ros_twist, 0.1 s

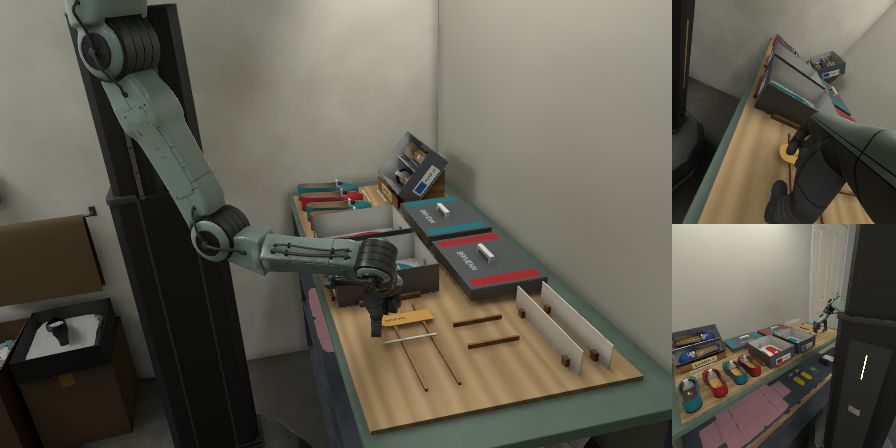R 261 437 58, 1 1 -100, -92 40 0, 28, tips 22 23 129, 22 89 130, 8 53 90, -14 49 80. Base. Camera 1217 147 767, -89 19 -41, 25 97 -7

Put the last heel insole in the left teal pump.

twist: {linear: {x: -0.112, y: 0.117, z: -0.066}, angular: {x: -0.05, y: -0.05, z: 0.84}}
gripper: {position: 0.028}
thumb: {thumb_x: 0.000, thumb_y: 0.000, thumb_z: 0.000}
index: {index_x: 0.000, index_y: 0.000, index_z: 0.000}
middle: {middle_x: 0.000, middle_y: 0.000, middle_z: 0.000}
ring: {ring_x: 0.000, ring_y: 0.000, ring_z: 0.000}
cmd_vel: {linear: {x: 0.000, y: 0.000}, angular: {z: 0.00}}
